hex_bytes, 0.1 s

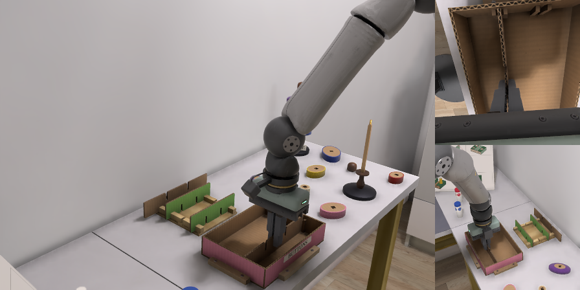R 136 566 855, 0 100 0, -76 0 65, 3. Camera 599, 1 39 92, 100 -3 0

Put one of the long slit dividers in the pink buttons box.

800800800800800800D1C
